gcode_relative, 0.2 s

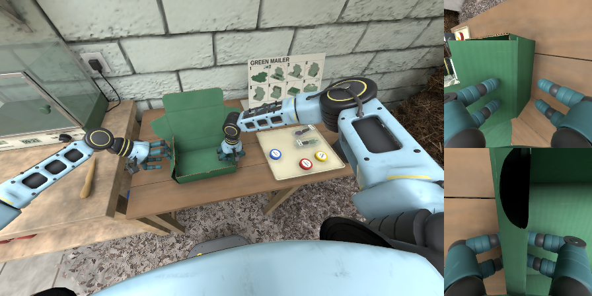R 481 -131 -2, 1 1 -100, -2 100 1, 3, tips 19 -11 107, 19 8 106, -19 8 107, -19 -11 107. L 473 140 87, 1 -68 -74, -2 74 -68, 54, tips 18 35 118, 19 -35 118, -19 -35 118, -19 35 118. Base. Head -12 54. Camera 121 -13 593, 57 -12 -81, -21 -98 0

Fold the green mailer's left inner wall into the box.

T1 G91 G1 X0.0 Y0.0 Z0.0 A0.0 B0.0 C0.0 S0.0
T2 G91 G1 X0.9 Y-19.7 Z-3.7 A-4.0 B0.1 C-0.1 S54.6
